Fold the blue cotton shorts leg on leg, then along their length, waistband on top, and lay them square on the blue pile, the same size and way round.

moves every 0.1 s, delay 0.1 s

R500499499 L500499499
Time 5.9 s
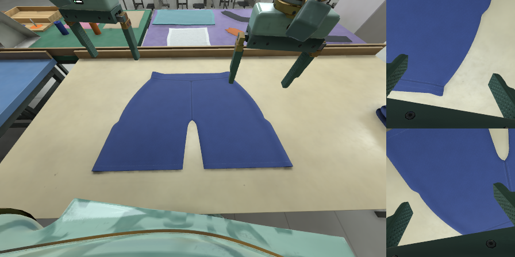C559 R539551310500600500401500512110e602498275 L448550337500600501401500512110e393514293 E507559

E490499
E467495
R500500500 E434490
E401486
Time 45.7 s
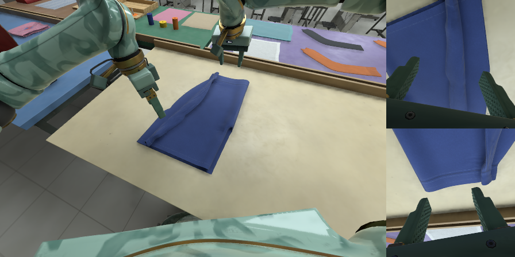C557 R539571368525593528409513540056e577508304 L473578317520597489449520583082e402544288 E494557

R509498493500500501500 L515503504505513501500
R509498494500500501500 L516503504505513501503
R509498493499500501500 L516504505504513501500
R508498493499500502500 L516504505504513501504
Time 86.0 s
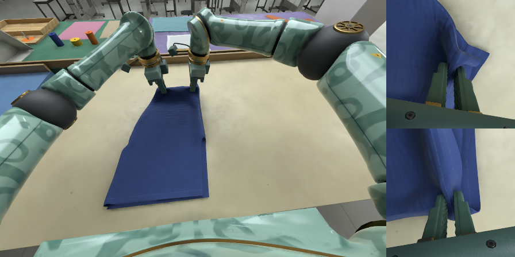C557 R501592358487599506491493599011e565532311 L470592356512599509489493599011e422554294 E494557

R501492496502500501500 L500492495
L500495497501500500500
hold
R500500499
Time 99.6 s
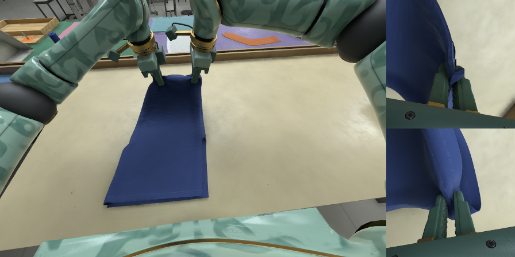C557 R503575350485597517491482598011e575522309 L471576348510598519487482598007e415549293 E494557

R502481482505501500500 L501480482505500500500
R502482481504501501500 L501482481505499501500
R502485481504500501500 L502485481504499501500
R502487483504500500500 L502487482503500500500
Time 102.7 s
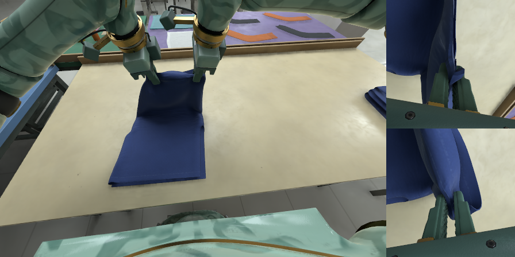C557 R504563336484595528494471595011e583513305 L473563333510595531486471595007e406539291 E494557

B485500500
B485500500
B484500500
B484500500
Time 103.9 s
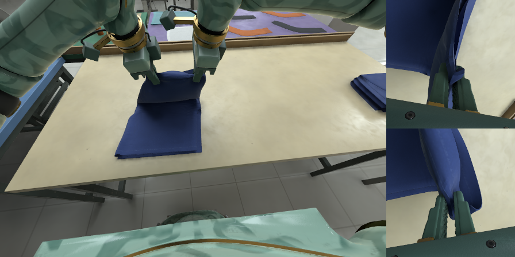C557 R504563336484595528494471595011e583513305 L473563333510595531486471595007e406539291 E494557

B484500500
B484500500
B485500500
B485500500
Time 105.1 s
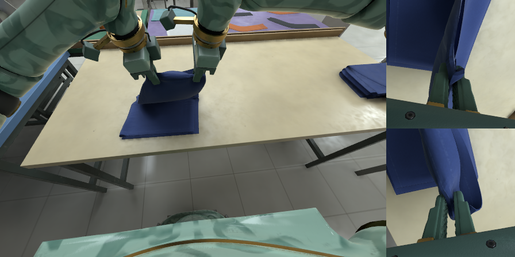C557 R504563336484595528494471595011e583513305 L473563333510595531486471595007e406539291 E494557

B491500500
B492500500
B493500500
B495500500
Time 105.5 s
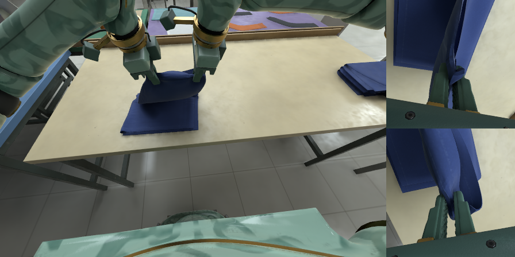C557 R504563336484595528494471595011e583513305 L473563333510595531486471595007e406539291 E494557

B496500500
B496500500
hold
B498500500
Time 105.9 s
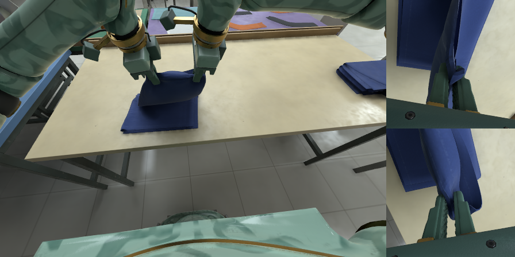C557 R504563336484595528494471595011e583513305 L473563333510595531486471595007e406539291 E494557

hold
hold
hold
hold
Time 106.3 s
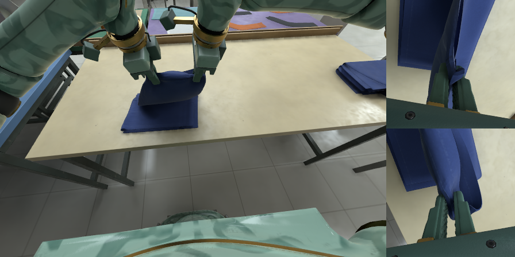C557 R504563336484595528494471595011e583513305 L473563333510595531486471595007e406539291 E494557

hold
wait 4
R500502495502500500500 L500502495502500500500
R501504491503500500500 L501504491503500500500
R502505489504501500500 L501505488504499501500
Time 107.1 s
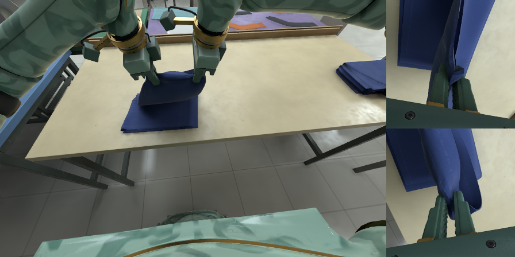C557 R504564335484594529494470595011e583513304 L473563332510594532486470594007e406540290 E494557

R502507488505501501500 L501507487505499501500
R502509486505501501500 L501509487505499501500
R501509486505501500500 L501510486505499501500
R501511486506501500500 L501511485506499501500
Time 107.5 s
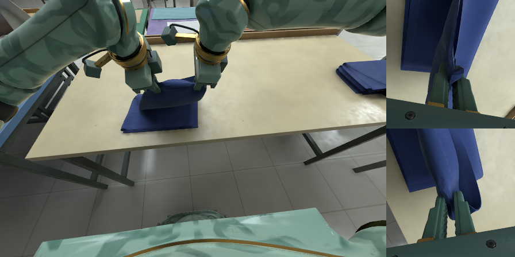C557 R505567330484592536495463593011e586514304 L473567327508592539485463592007e403542289 E494557

R501513485506501501500 L501512485506499501500
R502514485506501501500 L501514486506499501500
R501515486506501500500 L501515486506499501500
R501516487506501500500 L501517487506499501500e499516497
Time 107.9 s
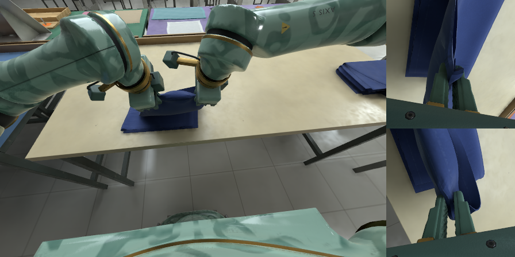C557 R505573324484588545497454589011e586516304 L474573321506588547484454588007e402545287 E494557

R501517487506501501500 L501518487506499501500
R501519488506500501500 L501519488506500501500
R501519489505500501500 L501519489506500500500
R501519490505501500500 L500518490505499500500
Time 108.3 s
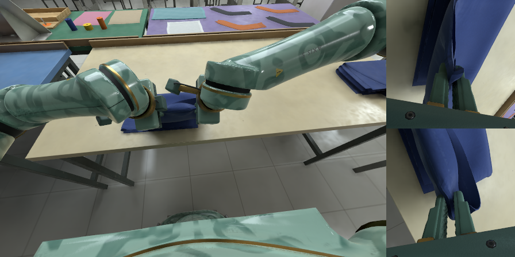C557 R506581319483583553498446584011e583518306 L474581316505583555484446583007e401552286 E494557

R501518491505501500500 L500517492505499501500
R501517493504501500500 L501517493504499501500
R501517494503501500500e489503504 L501517494503500500500
R500516494503500500500e480489501 L500516495503500500500
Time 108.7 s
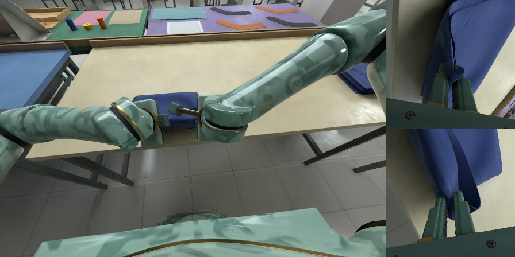C557 R506589315484579559499440580011e578522308 L474589312504579561484440578007e402559284 E494557

R499514495503500500500e474476499 L500514496503499500500
R500512496502500500500e471473496 L500512496503499500500
R501511497501500500500e473478495 L500510497502500501500
R501506499e484486496 L500506499
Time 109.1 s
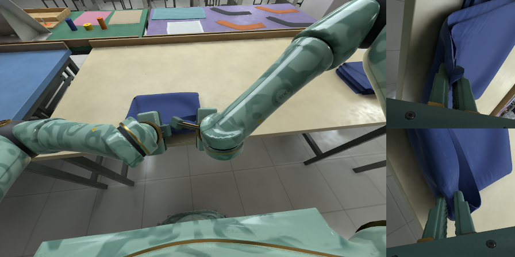C557 R506596313483576563500436577011e568514308 L475596310503576564483437576007e402565282 E494557

L500501500501500500500
hold
hold
hold
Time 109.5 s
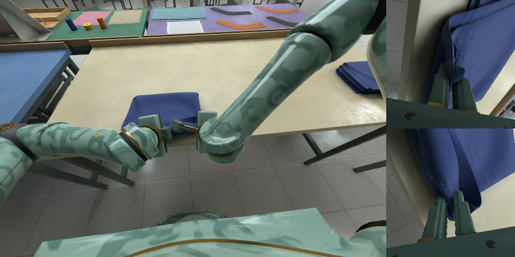C557 R506597313483576563500436577011e564510307 L475597310503576565483436575007e402566281 E494557

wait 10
L500500499
hold
hold
hold
hold
R500499500 L500499500
R500494501 L500494502499500500500
R500489503499501500500 L500489504498500500500
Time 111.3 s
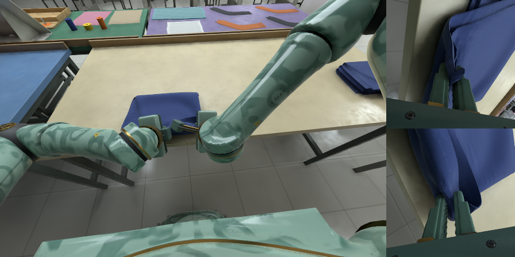C557 R506597313483576563500436577011e564510307 L475597310503576565484436575007e402566281 E494557

R500486505497500500500 L500486505498500500500
R499484506497500500500 L499484506497501500500
R499483507497500500500 L499483508497501500500
R499482509497499500500 L499482509497500499500
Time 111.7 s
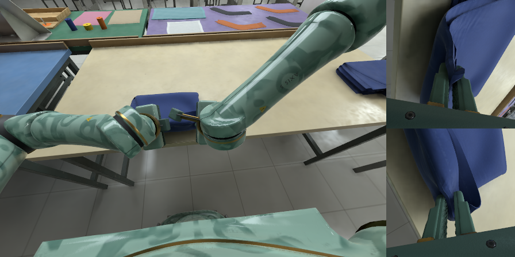C557 R506591316484578560500439580011e569507305 L474591313504579562484440578007e402561283 E494557

R500481511496499500500 L499482510496500499500
R499481512496500500500 L499481512495501500500
R498481514496500499500 L498481514495501500500
R498481515495499499500 L498480515495501499500e501489503
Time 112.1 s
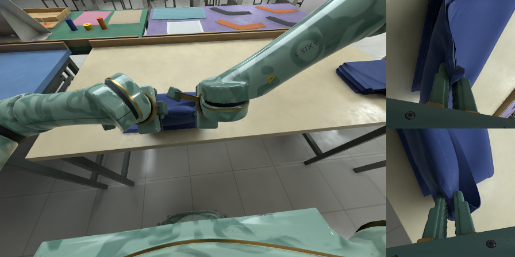C557 R505583321483582555499445583011e576503302 L474583318505583556484445582007e401554285 E494557

R498480517494499499500 L498480517495501499500
R499480519494499499500 L499480519494501499500
R498480519494499500500 L498480520494500499500
R498480520495499500500 L498480520495500500500
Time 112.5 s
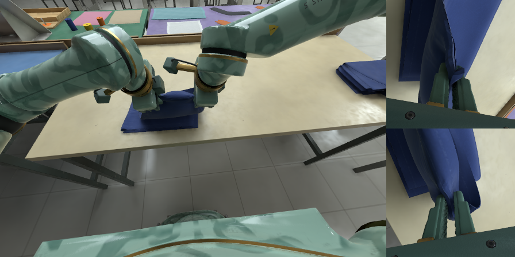C557 R505574329484587546497453588011e580500300 L473574326507587548485453587007e402549287 E494557

R498478520495499499500 L498479519495501500500
R498477520495500499500 L498477519495501499500
R497477520495500499500 L497476520495501499500
R498478520495499499500 L498477520495501500500
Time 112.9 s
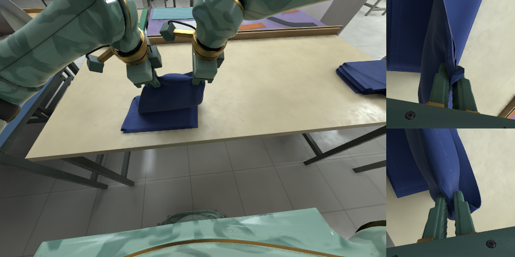C557 R504565338484591538496461592011e581499299 L472565335508591540485461591007e404542289 E494557

R498478520495499500500 L498478520495500499500e513488507
R498480520496499500500 L498481520496500499500
R498485521497500499500 L498485521496501500500
R497490521497500499500 L498488520497501500500
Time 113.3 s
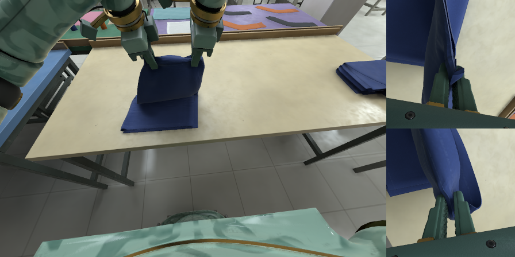C557 R503556347484594531495468595011e577498299 L471556344509594533486468594007e409536292 E494557

R498493521497500500500 L498492520498500500500
R498494520498500500500 L498495521498500500500
R498496520499499500500 L498496520498500500500
R498497520499499500500 L498496519
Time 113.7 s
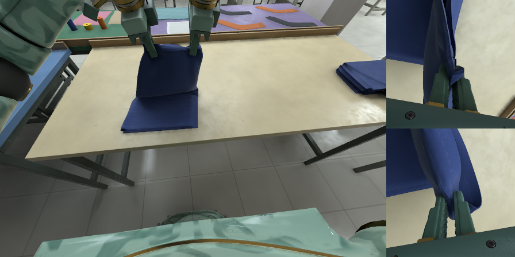C557 R502553357485595527494472596011e571499301 L470553354509595528487473595007e416533295 E494557

R498497518499500499500 L498497519499500500500
R498498517499500499500 L498498517
R498499515 L498498515
R498499513500500500500 L499499513500500499500
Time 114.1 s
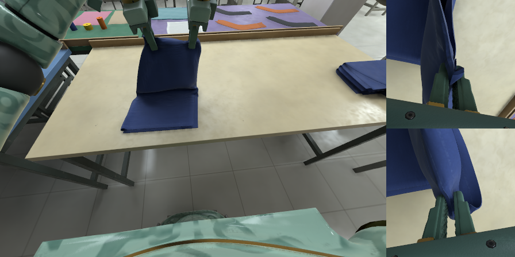C557 R501552365485596524493475596011e563502303 L469552362509596526487475596007e423531296 E494557

R499499507 L499499507
R500499502 L500499502500500500500
R500498499500500500500
hold
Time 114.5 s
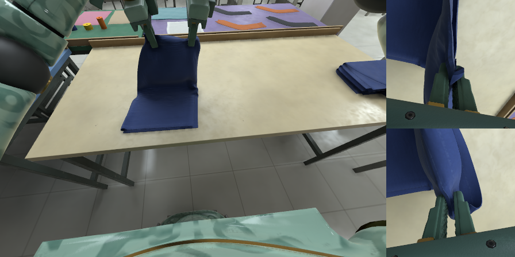C557 R500552368485596524493475596011e560503304 L469552365510596526487475596007e426531297 E494557

L500499499
hold
hold
hold
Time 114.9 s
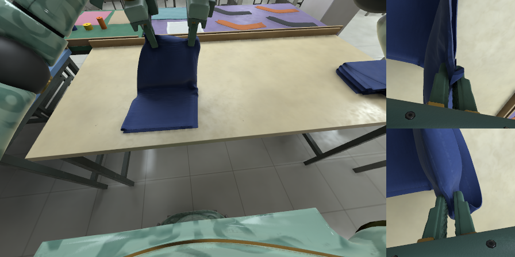C557 R500552368485596524493475597011e560503304 L469552365510596526487475596007e426531297 E494557

hold
hold
hold
hold
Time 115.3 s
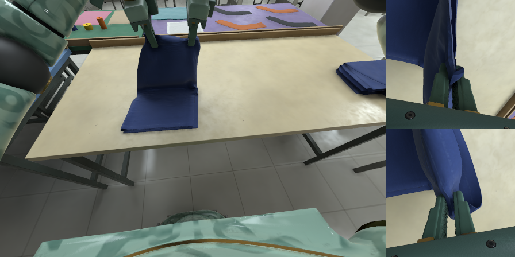C557 R500552368485596524493475597011e560503304 L469552365510596526487475596007e426531297 E494557

hold
R501501496 L500501495
R501503492501500500500 L501503491501500500500
R501504489502500500500 L501504489
R502505488502501500500 L501505488502500500500
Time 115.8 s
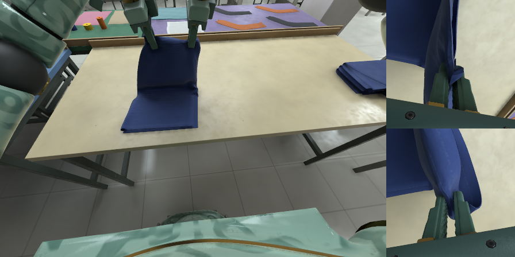C557 R500553366485596525493474596011e562503304 L469553363510596527487474596007e424532297 E494557

R502506488502500501500 L502506488502499501500
R501506487502500501500 L501506487502499501500
R502507486502500500500 L502507486502500500500
R502508486502500500500 L501508485502500500500
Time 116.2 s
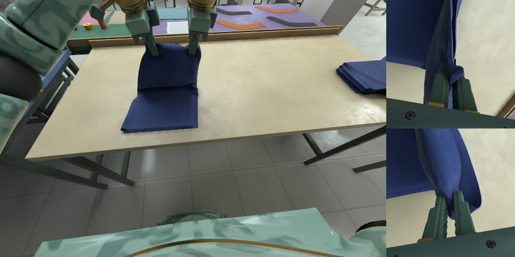C557 R501556361484595528494471595011e568502303 L470556358509595531486471595007e418535295 E494557

R502509486503501500500 L501509485502500500500e490512496
R502510485503501500500 L502510485503499500500
R501510484503500501500 L502511485503499500500
R501511484503500501500 L501512485503500501500
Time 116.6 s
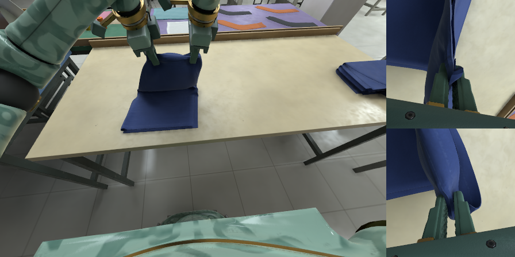C557 R502560355485593532495467594011e573502302 L470560352509593535485466593007e413540294 E494557

R502513484504500500500e508497497 L501513484503500501500
R502514484504500500500 L502514484504499500500
R502514484504501501500 L502514484504499500500
R502515484504501501500 L502515484504500501500
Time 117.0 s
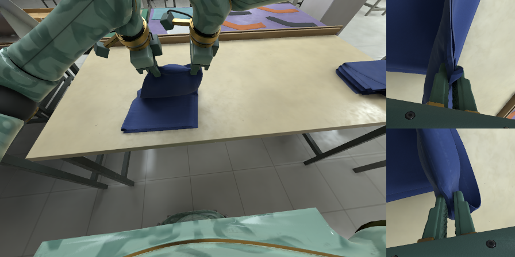C557 R502567349484591538495461592011e577501302 L471566346508591540485461591007e409545291 E494557

R502516484504501500500 L501516484504500501500
R502515484504501500500 L501515484504499500500
R502515484504500500500 L501515484504499500500
R502516484504500500500 L502515484504500501500
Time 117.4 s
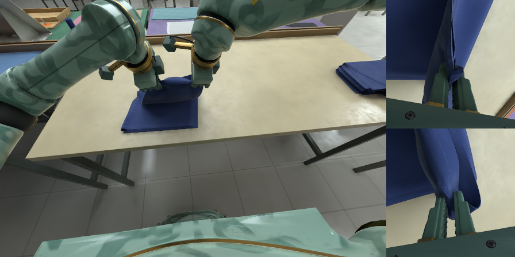C557 R503574342484588544497455589011e578502301 L472574339507588546484455588007e405550288 E494557

R502515484504501501500 L502515484504500501500
R502514484504501501500 L501515484504499501500
R502514484504501500500 L502514484504499500500
R502514484504500500500 L502514484504500500500e497515494
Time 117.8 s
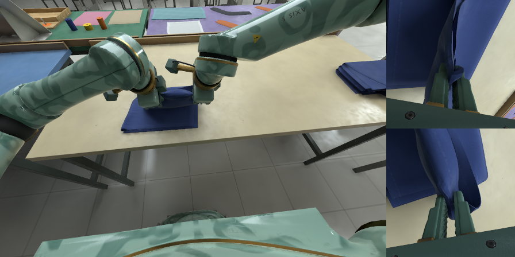C557 R504581335483585550498449586011e578504302 L472581332505585552484449585007e403555286 E494557

R502513484504500500500 L501513485504500501500e498514495
R501513485504501500500 L501513485503499501500
R501513486504501500500 L502512485503499500500
R502512486503501501500 L502512486504499500500
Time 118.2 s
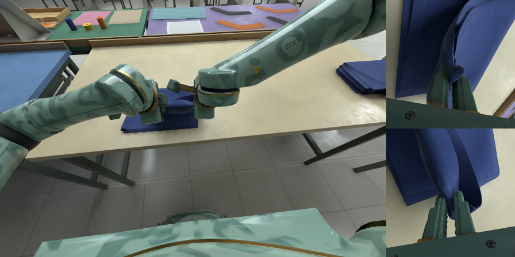C557 R504587328484582555499444583011e576505304 L473587325504582557484444581007e402561283 E494557

R502510486503500501500e491501503 L501511487504500501500
R502510487503500500500 L501510487503500501500
R501510487503501500500 L501509487503499500500
R501509488503501500500 L502509489503499500500
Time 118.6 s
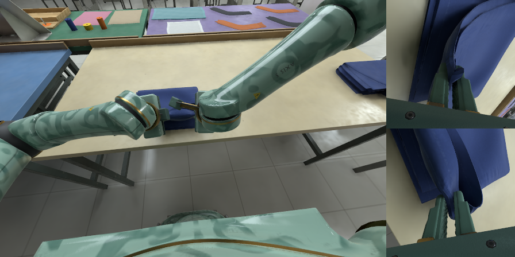C557 R505592323483579559500440580011e571507305 L473592319504579561484440578007e401565281 E494557

R502508490503500500500 L501508490503500501500
R502507490503500500500 L501507490503500501500
R501506490 L501506491
R501505492502501500500e488500501 L501505492502500500500
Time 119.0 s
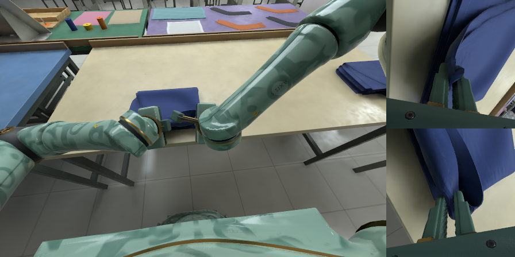C557 R506596318483576563500436577011e566509306 L474596315503576565484436575007e402569280 E494557

R501503495e491496500
R500500498500500500500 L500500498
R500499499
hold
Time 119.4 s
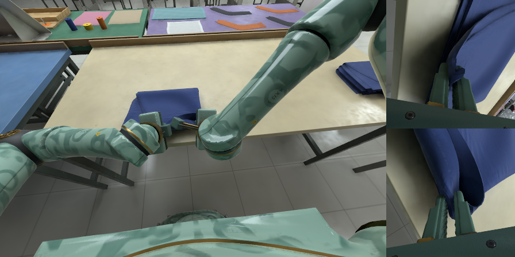C557 R506597316483575564501435576011e563509306 L474597313503575566484435574007e402570279 E494557

hold
hold
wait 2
R500500498 L500500498
R501501496e492496498 L500501496
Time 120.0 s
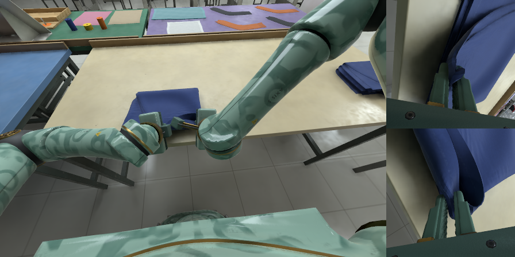C557 R506597316483575564501435576011e563509306 L474597313503575566484435574007e402570279 E494557

R501501494e489494497 L500501495
R501501494e488494496 L500501495501500500500
R501501494e490495498 L501501495
R501500495e492496497 L500501495
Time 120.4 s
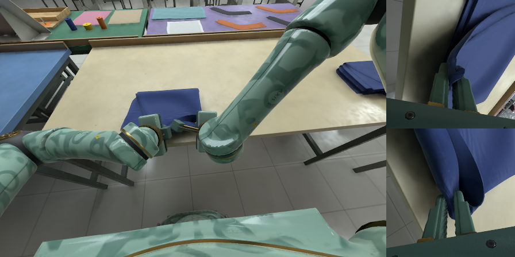C557 R506598314483575564501435576011e560507305 L474598311503575567484435574007e402571278 E494557

R501500497e495498498 L500500497
Re498500500
hold
hold
